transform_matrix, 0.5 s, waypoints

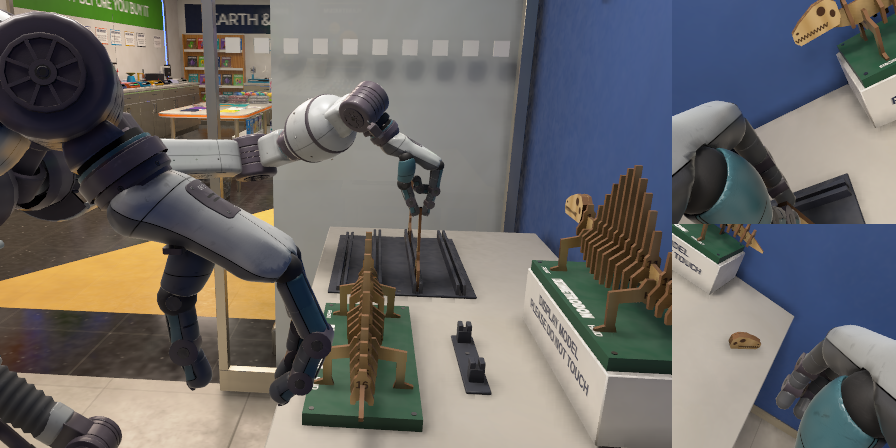R 652 -519 249, 0 -1 -100, 100 0 0, 50, tips 22 23 153, 30 93 155, 6 94 154. L 859 278 189, 6 1 -100, -98 -21 -6, 0, tips 21 -46 153, 25 -68 155, 9 -54 86. Base. Camera 754 -917 489, -6 96 -28, 100 7 1
right matrix: -0.002 1.000 0.001 0.652 1.000 0.002 -0.009 -0.519 -0.009 0.001 -1.000 0.249; gripper: 0.050; thumb: 0.022 0.023 0.153; index: 0.030 0.093 0.155; middle: 0.006 0.094 0.154
left matrix: 0.207 -0.977 0.058 0.859 -0.978 -0.207 0.009 0.278 0.004 -0.059 -0.998 0.189; gripper: 0.000; thumb: 0.021 -0.046 0.153; index: 0.025 -0.068 0.155; middle: 0.009 -0.054 0.086
base: 0.000 0.000 0.000

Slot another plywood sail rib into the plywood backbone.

right matrix: 0.000 1.000 -0.001 0.652 1.000 0.000 0.000 -0.519 0.000 -0.001 -1.000 0.249; thumb: 0.022 0.022 0.154; index: 0.030 0.094 0.155; middle: 0.006 0.093 0.155
left matrix: 0.207 -0.977 0.058 0.859 -0.978 -0.207 0.009 0.277 0.004 -0.059 -0.998 0.235; thumb: 0.022 -0.054 0.151; index: 0.026 -0.060 0.153; middle: 0.009 -0.054 0.081
base: 0.000 0.000 -0.001
